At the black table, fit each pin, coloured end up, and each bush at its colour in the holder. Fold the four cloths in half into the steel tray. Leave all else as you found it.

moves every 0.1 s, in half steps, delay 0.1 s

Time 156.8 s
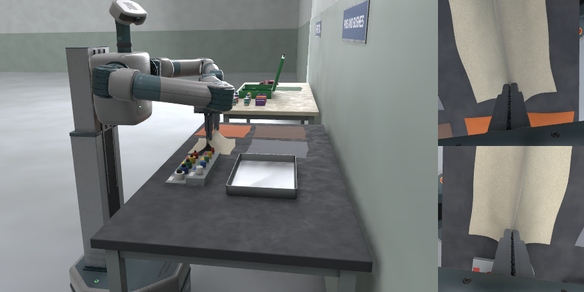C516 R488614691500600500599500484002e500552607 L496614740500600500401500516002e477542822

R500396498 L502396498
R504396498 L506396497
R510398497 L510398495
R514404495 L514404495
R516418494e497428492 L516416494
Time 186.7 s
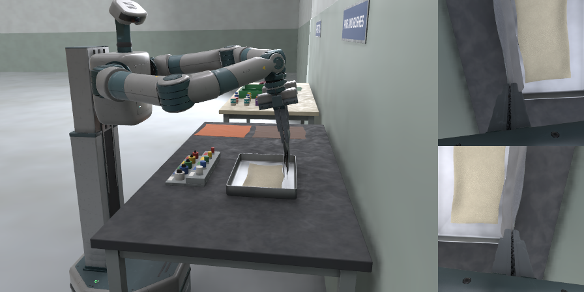C516 R558587573520598497596479483002e468538539 L566587622520598497403520517002e514522701

hold
hold
R499496506 L497498506
hold
hold
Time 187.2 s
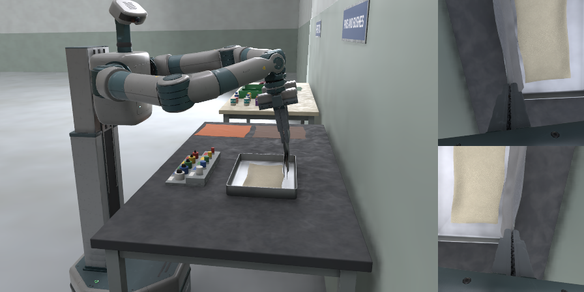C516 R558587573520598497596479483002e468538539 L566587622520598497403520517002e514522701

hold
L498498504
hold
hold
R500504504498498498500 L498504504500498496500
R500512504498498496500 L500512502499498494500e500504498
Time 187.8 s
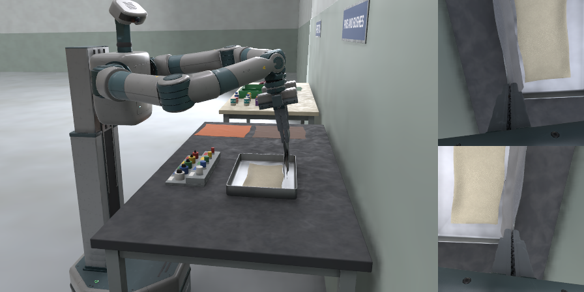C516 R558587573520598497596479483002e468538539 L566587622520598497403520517002e514522701

R500524504497498494500 L500524502499498492500e501508506
R500534502497500492500 L500534502497500490500
R494544503499500490500 L494544505497500488500
R486550503499500488500 L487550507497500488500
R475550506499500486500 L473550509497500488500
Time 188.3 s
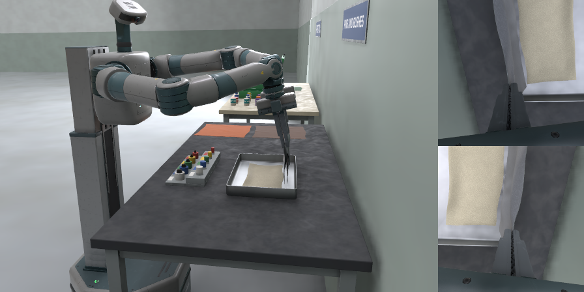C516 R558593573524597496596476484002e467541538 L566593622525597496405525516002e515523704

R463546508499500486500 L463546508497500486500
R455540508497500486500 L455542510497500486500
R451536511497500486500 L451538511497500486500
R449536511497500486500 L449536511499500488500e504504518
R451538511499500486500 L451538511499500488500
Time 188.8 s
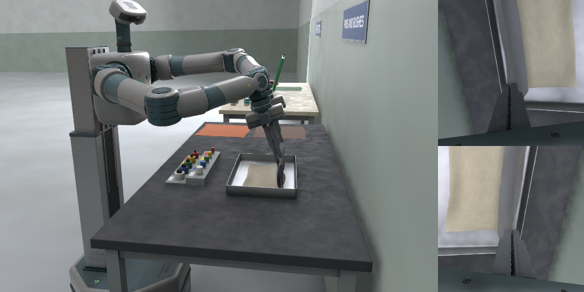C516 R551602574533594494593466485002e459548532 L560602624534594494407534515002e517526710

R451540511499500486500 L451538509499500488500
R453540511499500486500 L451540511497500486500
R453540511499500486500 L453542511497500486500
R453540511499500488500 L453542511497500486500
R453542511497500488500e460522482 L455542510499500488500
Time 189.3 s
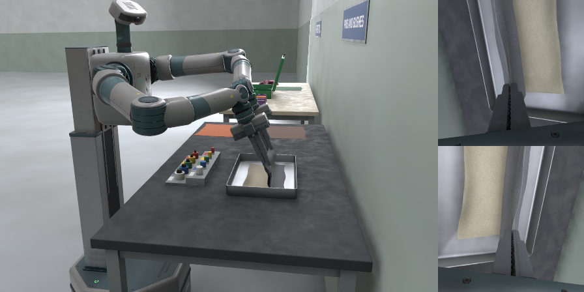C516 R542610576542590493589457485002e449553526 L550610625542590493411543515002e518528713

R453542511497500488500e462520484 L455542510499500488500
R455542508497500486500 L455542508499500486500
R455540510499498486500 L453542511497500486500
R455536508499500486500 L455536508497500486500
R459528510499500488500 L459528510499500488500
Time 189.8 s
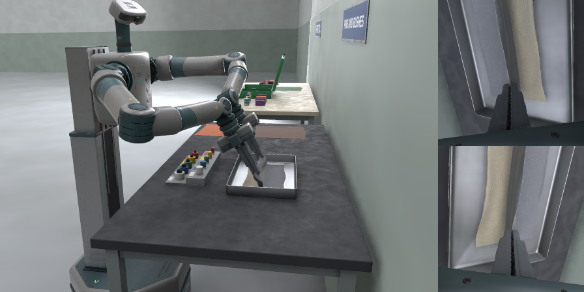C516 R533619577550586491585449486002e441558522 L542619627551586492415551514002e518532712

R463522508497500490500 L463522508499500490500
R469516507 L469516507499500492500
R476512506497500494500 L476512506
R482508506 L482508506500500496500
hold
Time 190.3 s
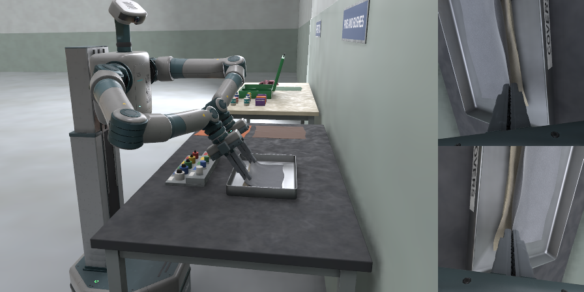C516 R526624579556583490581444486002e435561520 L535624628556582491419557514002e518536710

R494500503
hold
hold
R498496502500500498516 L498498502498500500516
L498496502
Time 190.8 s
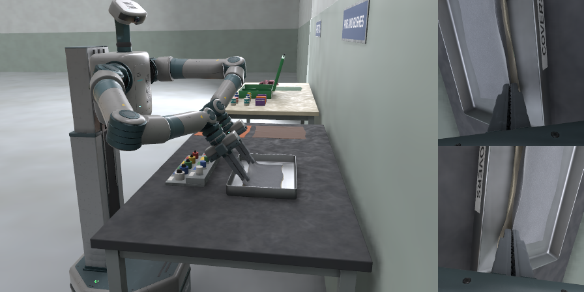C516 R525625579556582490581443487002e434562520 L534625628557582491419558514002e518536709

R496496502502500500500 L496496502
R492496503 L492496503500502500500
R486494503 L486496503e500492498
R480494506 L480494506
R475490506 L475490506500500500500
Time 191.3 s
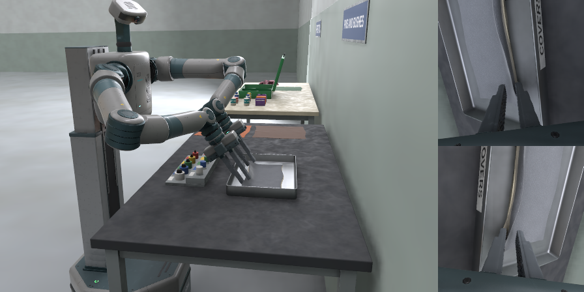C516 R524624579556582491581443486018e433561520 L533625628557582490419557514018e518536710

R473488507 L473486507
R473474507 L473474507
R475460506 L475460506
R478444506 L478444506
R482436506 L482436506
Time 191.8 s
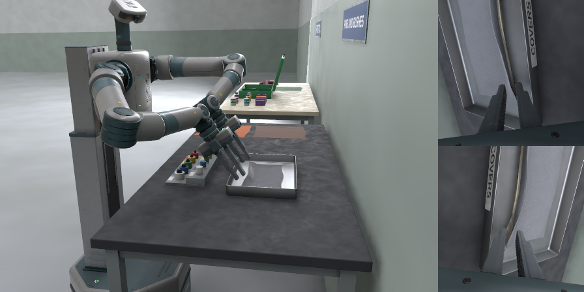C516 R519620580557582491581443486018e431559519 L528620629557582490419557514018e518533709

R488448503 L488450505
hold
L496488502
hold
hold
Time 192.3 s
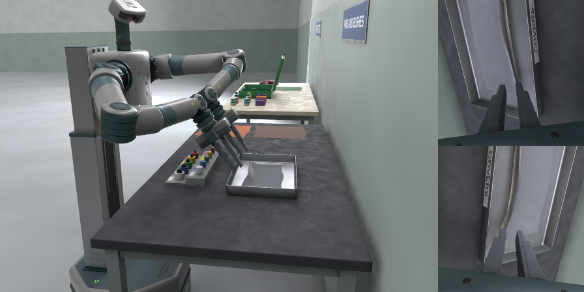C516 R517613580556582491581443486018e430556518 L526613629557582490419557514018e517528710

hold
B500503500
B500510500
B500521500
B500533500
B500544499
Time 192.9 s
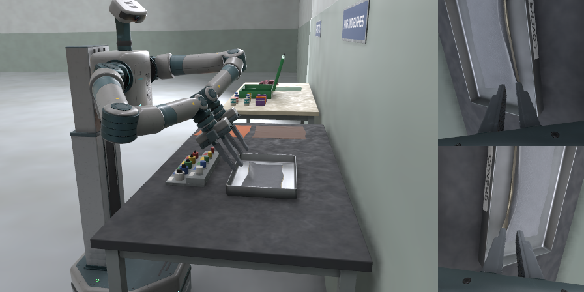C516 R518613583556582491581443486018e431556522 L526613633557582491419557514018e518528714

B501552499
B501558499
B500563499
B500566499
B501567499
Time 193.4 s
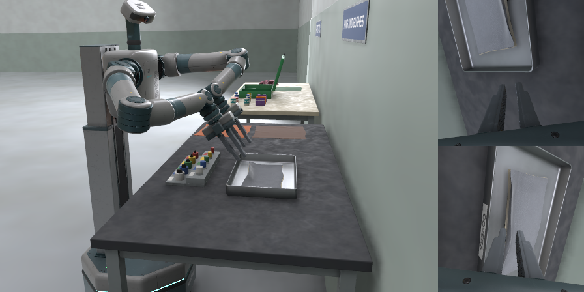C516 R523613612556582491581443486018e435556550 L531613661557582490419557514018e523528742

B501566499
B500563499
B500558500
B500551500
B500543499
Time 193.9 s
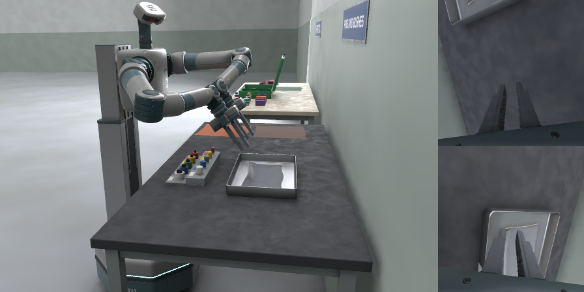C516 R528613646556582490581443485018e440556583 L537613695556582490419557514018e529528775

B500533499
B500522500
B500511500
hold
R498498498
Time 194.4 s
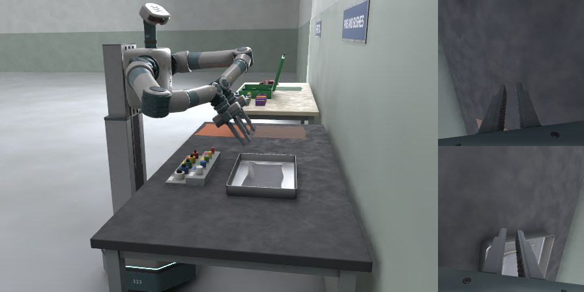C516 R531613661556582490581443485018e443556599 L540613711556582489419557514018e532528790

hold
hold
hold
hold
hold
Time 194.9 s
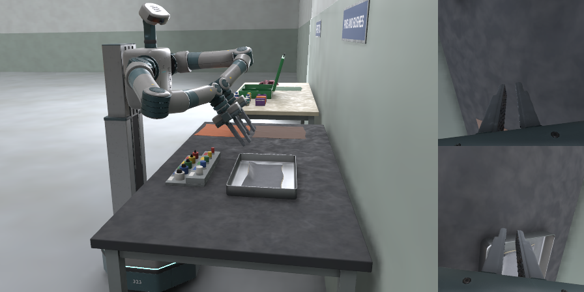C516 R531613660556582490581443485018e443556599 L539613710557582490419557515018e532528790

hold
hold
hold
R495496515500500502504 L495496515500500502504
R493496527500500504508 L493496527502500504508
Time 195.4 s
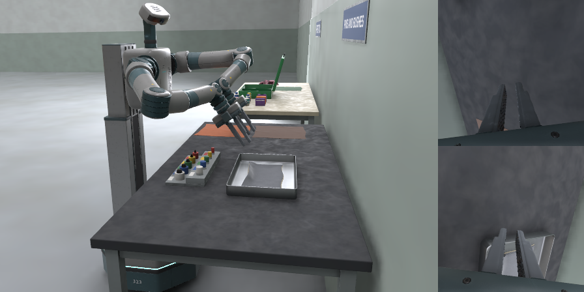C516 R531613660556582490581443485018e443556599 L539613710557582490419557515018e532528790

R487494550501500510500 L489494549503500510500
R483494572501500514503 L485494570503500514512
R477492595504502518500 L481492592504500518500
R473490613504502522504 L474492611504502522516
R467490622504502524500 L471490619504502524500e509482620
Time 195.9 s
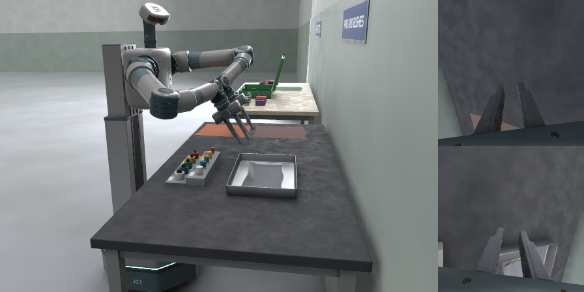C516 R528612670551586491584448484029e452557603 L537612719551586491416552516031e533526800

R466490626504502524504 L470490625506502525503e504480624
R466490626504502526500 L470492625506502525500e498482627
R466490626504502526504 L468492626506502525504e492484629
R466492626504502526500e610498596 L468494626504502526500e485488632
R464494628504502526504e606476596 L468496628506502525504
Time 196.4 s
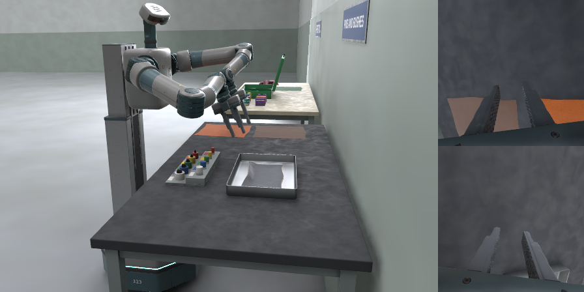C516 R522611694536593494591464481041e475559618 L532611743536593493409537519041e534523824

R464498626504502524500e598470597 L466498626506502525500
R462498626504502524504e592456598 L466500626506502525504
R462502626504502526500e584464602 L466502624504500526500
R462502624504502526504e575482607 L466502624504502526504
R462504624504502526500 L466504624504502526500
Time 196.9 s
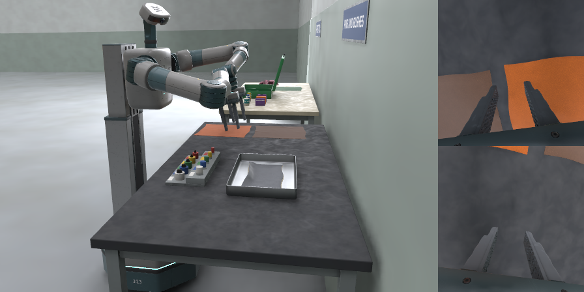C516 R515611719520598496596480479049e495554638 L526611768520598496404520521049e529521850

R462502624506502524503 L466504624504502524503
R462502624506502522500 L466504624506502522500
R462502624506502520500 L464502624506502520500
R462502624e541496617 L464502622
R462504622503500508500e539474615 L463504620503500508500
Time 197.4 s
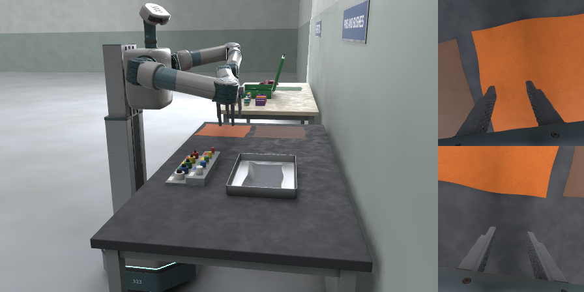C516 R508611744503600499597496477056e507555661 L519612793504600499403504523056e516523876

R465512616 L465512614
R468522606 L468522606
R474538585 L472538585e427526575
R480552564 L480550564
R484560542 L486558542
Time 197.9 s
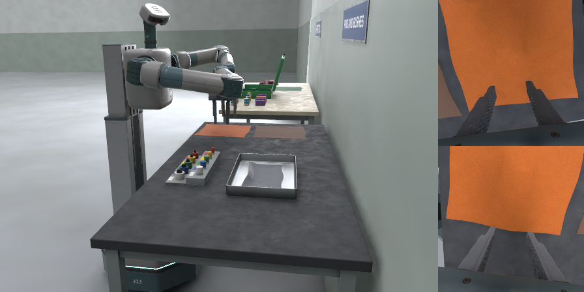C516 R502615767500600499597500477056e513553683 L513615816500600499403500523056e499528897

R490560525 L490560525
R495554511 L493554513
R496546504 L496544504
R498534500 L496534500
R496524498 L498524498
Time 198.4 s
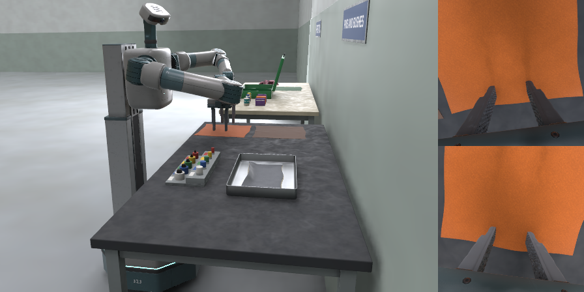C516 R500626773500600500597500477056e512561689 L511626821500600500403500523056e495534900

hold
hold
hold
R498500500
hold
hold
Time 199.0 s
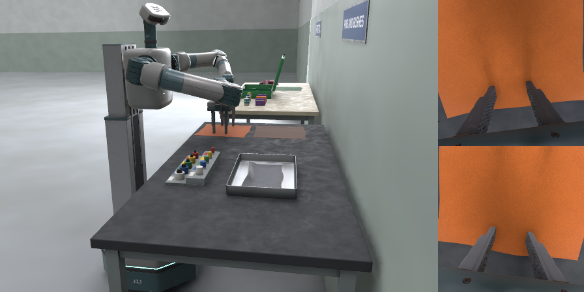C516 R500630773500600500597500477056e511563689 L511630821500600500403500523056e495535900

R498498498
hold
R498498496 L498498498
R497498494 L500498496
L499498494
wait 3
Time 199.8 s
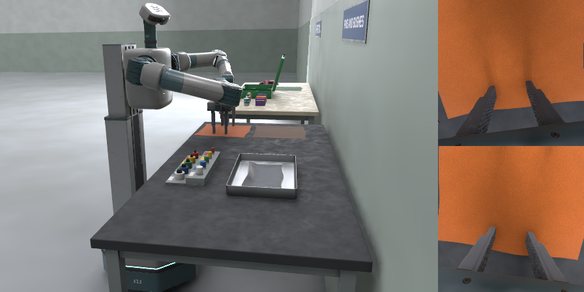C516 R500630772500600500597500477056e511563688 L512630821500600500403500523056e496535900

hold
R498504498 L498504500
R498510498 L498508500
R498512498 L498510500
R498510498 L498508498
R498506498 L498506498
